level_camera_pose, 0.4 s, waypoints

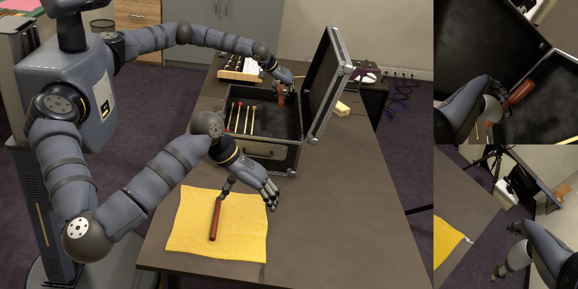R 113 629 696, 0 100 0, 100 0 -7, 96, tips 15 -12 123, 21 106 124, 4 106 125, -13 107 122, -28 104 102. L 312 715 1425, 8 95 29, -99 4 13, 16, tips 15 -30 125, 23 -61 125, 7 -60 125, -10 -42 56, -22 -41 51. Base. Camera 1608, 4 57 82, 100 -6 0
R528657424500600500600500493096t500500500i500500500m500500500r500500500l500500500 L578679606508595529401504513016t500500500i500500500m500500500r500500500l500500500 B500500500

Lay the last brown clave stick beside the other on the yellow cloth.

L559672577507596529401503512001t502477492i499510496m499513494
